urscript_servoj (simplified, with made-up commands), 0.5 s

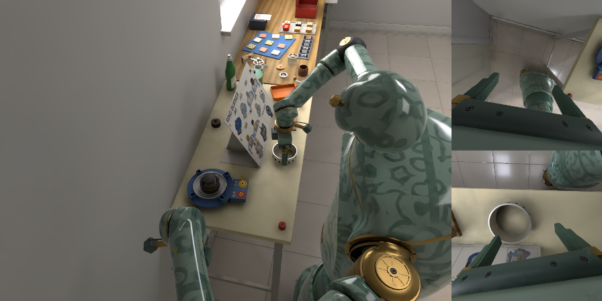R joints 87 83 -117 121 -132 69 11, 323 -394 78, 0 1 -100, -26 97 0, 110. L joints 106 51 -95 114 130 -109 97, 448 227 288, 0 0 -100, 0 -100 0, 110. Torso joints 308. Base. Camera 233 536 1102, 22 -64 -74, -96 -25 -7
right: servoj([1.5254, 1.4440, -2.0414, 2.1157, -2.3044, 1.2089, 0.1972])
right: rq_move(0)
left: servoj([1.8567, 0.8965, -1.6536, 1.9844, 2.2716, -1.8970, 1.6927])
left: rq_move(0)
set_torso([0.308])
set_base([0.000, 0.000, 0.0000])

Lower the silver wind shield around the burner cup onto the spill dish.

right: servoj([1.4524, 1.4627, -2.0559, 1.9852, -2.2403, 1.0635, 0.1150])
